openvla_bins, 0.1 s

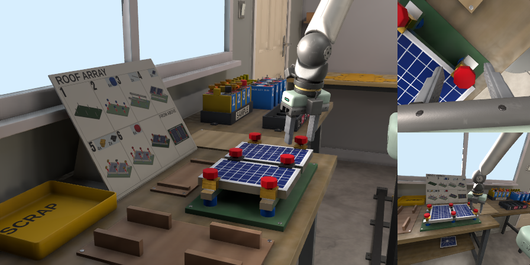R 255 12 1079, -6 91 40, 92 -11 39, 56. Base. Camera 1197, -1 -97 -26

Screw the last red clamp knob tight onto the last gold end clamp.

129 129 127 122 97 113 131 128 128 128
